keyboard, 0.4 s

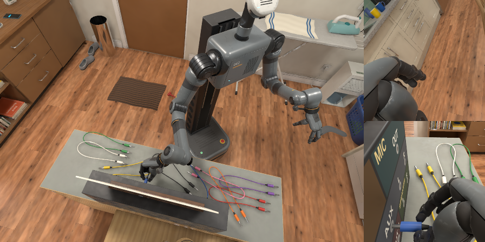R -125 968 263, -14 84 -52, -85 17 51, 3, tips 16 33 123, 25 61 124, 6 45 63, -14 43 56. L 709 912 508, 0 100 0, -50 0 86, 96, tips 17 13 122, 29 -106 123, 6 -107 125, -18 -107 121. Base. Camera 1076, 4 85 52, 100 -5 0

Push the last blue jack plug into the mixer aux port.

R> d1 f3 w8 k1 e4 l2 x2
